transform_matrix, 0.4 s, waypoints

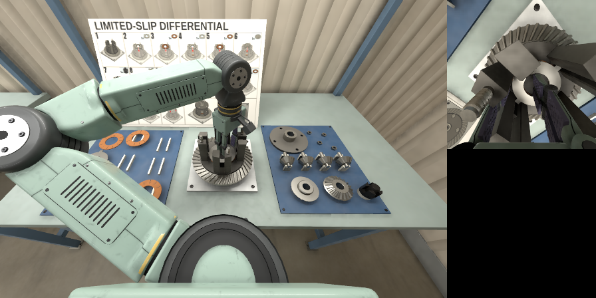R 572 -16 71, 0 0 -100, -71 71 0, 43. Base. Head 0 50. Camera 233 0 459, 64 0 -77, 0 -100 0
matrix: -0.708 -0.706 0.000 0.572 -0.706 0.708 0.001 -0.016 0.000 0.000 -1.000 0.071; gripper: 0.043
base: 0.000 0.000 0.000
head: 0.001 0.873

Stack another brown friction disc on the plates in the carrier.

matrix: -0.714 -0.700 0.000 0.572 -0.700 0.714 0.000 -0.016 0.000 0.000 -1.000 0.121
head: -0.004 0.871
